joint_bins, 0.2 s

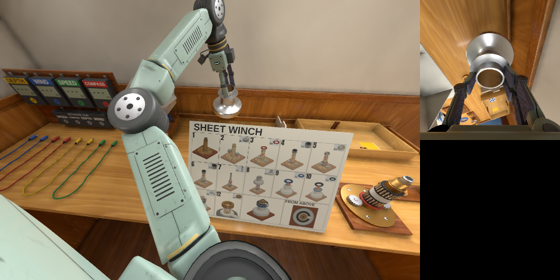R joints -63 113 70 64 66 100 -108, 784 213 1109, 25 -22 -94, 96 13 23, 55. Torso joints 602. Base. Camera 232 36 1338, 67 31 -67, 42 -91 0

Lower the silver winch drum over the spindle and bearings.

128 128 128 128 128 128 128 90 128 111 106 128
